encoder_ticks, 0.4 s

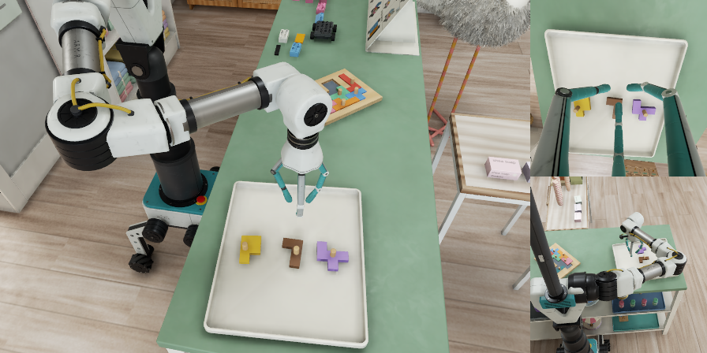R joints 61 68 -68 110 78 -88 61, 513 -398 912, -1 1 -100, 93 -37 -1, 37, tips 0 -25 199, 21 12 199, -22 13 199. Torso joints 412. Base. Camera 573 -977 1660, -15 65 -75, 98 19 -3
2737,2824,1275,3300,2936,1048,2747,37,0,-25,199,21,12,199,-22,13,199,412,0,0,2048

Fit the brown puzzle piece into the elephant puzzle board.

2696,2850,1278,3182,2929,1115,2658,37,0,-25,199,21,12,200,-22,12,199,412,0,0,2048
